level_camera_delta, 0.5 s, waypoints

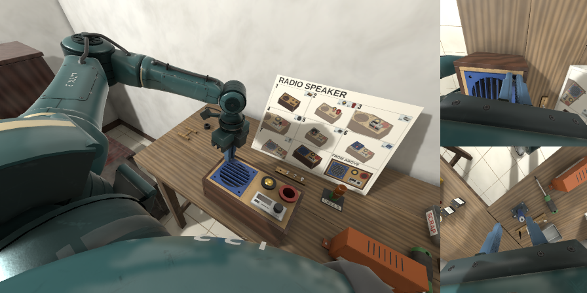R 531 257 -102, 0 100 1, -52 -1 85, 49. L 31 406 361, 0 100 0, 70 0 71, 8. Base. Head 37 45. Camera 1320, 0 71 71, 100 0 0

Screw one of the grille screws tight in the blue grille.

R500500500 L506501500500637500492 B500500500
